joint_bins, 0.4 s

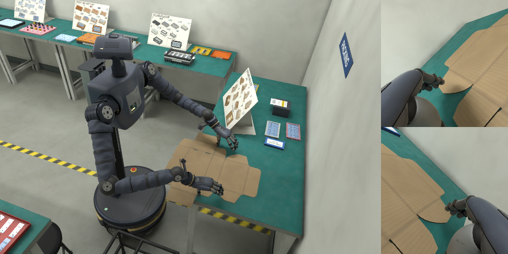R joints 28 38 -36 97 31 -42 19, 630 -196 833, 34 12 -93, 88 32 36, 96, tips 14 -11 123, 21 106 124, 4 107 125, -12 107 122, -29 104 102. L joints 27 31 -35 99 22 -48 21, 625 152 831, 33 -11 -94, -88 31 -35, 96, tips 15 13 122, 21 -104 125, 4 -106 125, -12 -107 122, -28 -104 102. Torso joints 673. Base. Camera 773 -1026 1956, -23 73 -65, 94 34 5

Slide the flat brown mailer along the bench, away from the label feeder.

126 132 128 134 131 124 128 255 129 127 128 128 128 128 128 128 128 128 128 128 128 128 128 126 130 127 133 129 125 127 255 129 127 128 128 128 128 128 128 128 128 128 128 128 128 128 128 128 128 128
